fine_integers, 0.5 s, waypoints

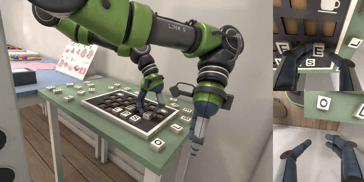R 237 -361 77, 0 0 -100, 94 33 0, 37, tips 0 -28 146, 12 26 146, -12 26 146. L 319 -145 40, -8 -8 -99, 12 -99 7, 25, tips 0 21 145, 12 -21 146, -12 -21 146. Base. Camera -89 -453 296, 69 65 -32, 71 -70 9
23728,-36087,7698,18132,25626,-29,3680,0,-2767,14582,1152,2605,14648,-1151,2642,14649,31900,-14539,4018,30567,1726,-1311,2519,0,2126,14451,1151,-2142,14648,-1151,-2064,14629,0,0,0

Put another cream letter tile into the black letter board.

23748,-36068,7645,18133,25627,-33,3621,0,-2761,14587,1152,2512,14638,-1151,2633,14644,31862,-14745,3199,31689,1740,-219,1020,0,1163,14151,1151,-1386,14434,-1151,-1083,14350,-46,7,-1
